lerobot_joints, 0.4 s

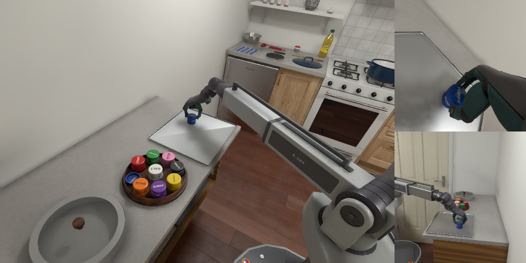R joints 52 91 264 26 -64 -48, 616 -594 911, 0 0 -100, 98 -18 0, 47, tips 15 15 122, 24 78 123, 6 77 123, -8 30 74, -17 31 65. Torso joints 601. Camera 508 419 1565, 5 -80 -60, -99 -13 9
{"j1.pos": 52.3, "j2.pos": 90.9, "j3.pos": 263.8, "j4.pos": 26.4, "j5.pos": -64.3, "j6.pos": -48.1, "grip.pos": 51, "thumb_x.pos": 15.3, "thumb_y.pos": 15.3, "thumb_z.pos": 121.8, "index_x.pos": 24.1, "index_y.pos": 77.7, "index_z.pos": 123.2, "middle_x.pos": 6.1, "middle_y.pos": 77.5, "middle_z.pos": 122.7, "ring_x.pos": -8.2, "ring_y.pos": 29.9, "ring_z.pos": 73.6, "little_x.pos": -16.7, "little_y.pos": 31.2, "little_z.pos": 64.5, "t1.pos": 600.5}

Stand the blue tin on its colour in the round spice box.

{"j1.pos": 51.8, "j2.pos": 93.1, "j3.pos": 261.2, "j4.pos": 25.7, "j5.pos": -66.1, "j6.pos": -46.6, "grip.pos": 35, "thumb_x.pos": 16.3, "thumb_y.pos": 40.0, "thumb_z.pos": 116.0, "index_x.pos": 22.0, "index_y.pos": 62.6, "index_z.pos": 121.0, "middle_x.pos": 5.4, "middle_y.pos": 63.6, "middle_z.pos": 119.7, "ring_x.pos": -8.1, "ring_y.pos": 28.2, "ring_z.pos": 67.3, "little_x.pos": -15.5, "little_y.pos": 31.1, "little_z.pos": 58.0, "t1.pos": 600.6}
